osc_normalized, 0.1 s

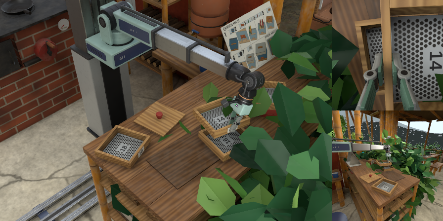R 854 -54 946, -11 -35 -93, -96 30 0, 11. Base. Camera 1552 -1044 2082, -56 50 -66, 69 72 -4

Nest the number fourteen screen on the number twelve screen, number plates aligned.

[-0.022, 0.065, 0.002, 0.017, -0.001, -0.114, 1.00, 0.000, 0.000, 0.000]
